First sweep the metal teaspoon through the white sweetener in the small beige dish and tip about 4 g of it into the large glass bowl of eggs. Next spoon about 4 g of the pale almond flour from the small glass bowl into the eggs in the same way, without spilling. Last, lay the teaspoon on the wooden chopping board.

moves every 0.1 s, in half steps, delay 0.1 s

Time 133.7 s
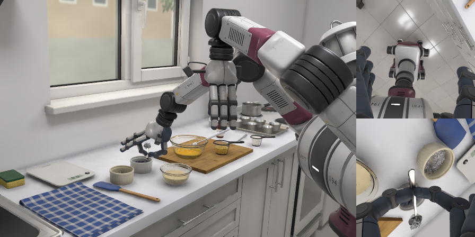C513 R474617580461590520408463486000t500487629i523591638m500505632r477591638e549524525 L524558488499600500489500599126t500576645i523426647m500426647r477426647e560524421

R553494556497520499500
R553498556498520496500
R550498555498520496500
R552498554498520496500
R550500555496520497500
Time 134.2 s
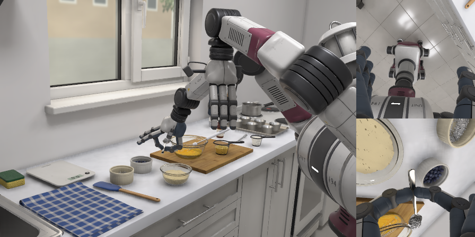C513 R488616595465590526407463503000t500487629i523591638m500505632r477591638e552520530 L524558488499600500489500599126t500576645i523426647m500426647r477426647e559525421

R551500556496520497500e504492528
R550500555496520497500e503492530
R545498549494518497500
R539496543487514498500
R525492530478508498500
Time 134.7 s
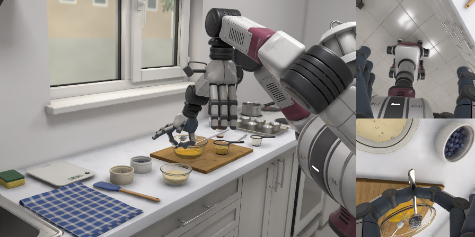C513 R501616609472592527408466521000t500487629i523591638m500505632r477591638e553518537 L524558488499600500489500599126t500576645i523426647m500426647r477426647e560524421

R514486517470504500500
R506484511467502502500
R502484508463500504500
R502484508462498505500
R504484512461496503500e507510571
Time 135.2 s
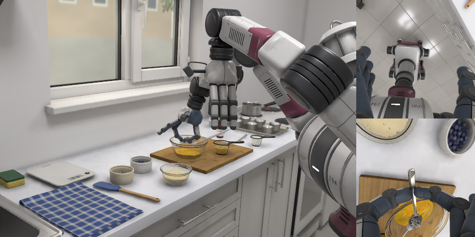C513 R505613613472596503410472533000t500487629i523591638m500505632r477591638e556516552 L524558488499600500489500599126t500576645i523426647m500426647r477426647e560524421

R505484513462494502500e504516571
R503486514462494502500e500522568
R504484516462494502500e498528567
R505484518462494502500e501532572
R506486519462492502500
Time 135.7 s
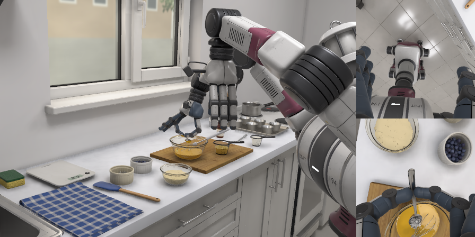C513 R506608615470591470409482537000t500487629i523591638m500505632r477591638e557521570 L524558488499600500489500599126t500576645i523426647m500426647r477426647e560524421

R507486521462492502500
R510488522463492504500
R507490521463490504500
R507492521463490504500
R508494523466490505500
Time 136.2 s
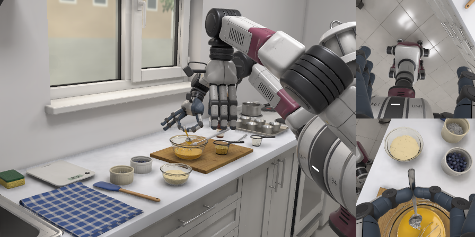C513 R508604620472575439406492533000t500487629i523591638m500505632r477591638e559531590 L524558488499600500489500599126t500576645i523426647m500426647r477426647e560524421

R505494518475492504500e520550558
R504496512484496504500i500499500m500496497r500499500e519534544
R503498505492498502500
R501500502496500502500
Ri500501500r500501500
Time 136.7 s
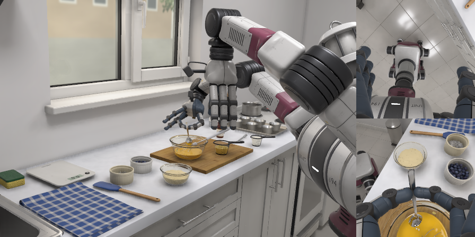C513 R509603624474560424404495529001t500487629i523590638m500505632r477590639e563543603 L524558488499600500489500599126t500576645i523426647m500426647r477426647e560524421

hold
hold
hold
Rr500501499
hold
